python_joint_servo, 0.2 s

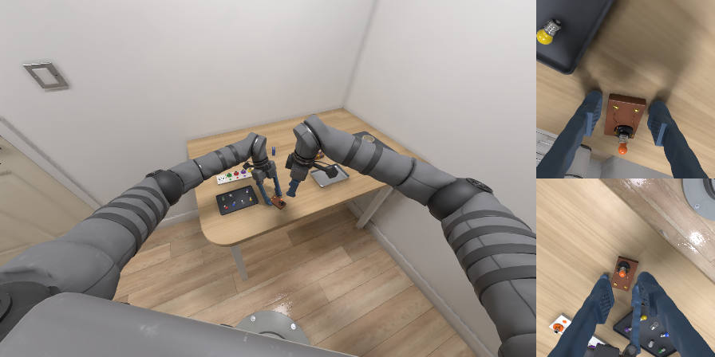R joints 74 20 -76 97 -145 112 134, 531 -2 927, 11 11 -99, -99 14 -10, 28. L joints 62 21 -70 65 -127 102 64, 577 73 799, -21 -32 -92, 85 -53 0, 52. Camera 99 14 1427, 68 12 -73, 17 -99 0
right.servo_j([1.292, 0.345, -1.331, 1.689, -2.539, 1.961, 2.346])
right.gripper.move(0.028)
left.servo_j([1.083, 0.364, -1.214, 1.128, -2.210, 1.783, 1.118])
left.gripper.move(0.052)

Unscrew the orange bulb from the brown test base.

right.servo_j([1.272, 0.256, -1.341, 1.558, -2.587, 1.999, 2.511])
left.servo_j([1.064, 0.337, -1.152, 0.926, -2.046, 1.829, 0.893])
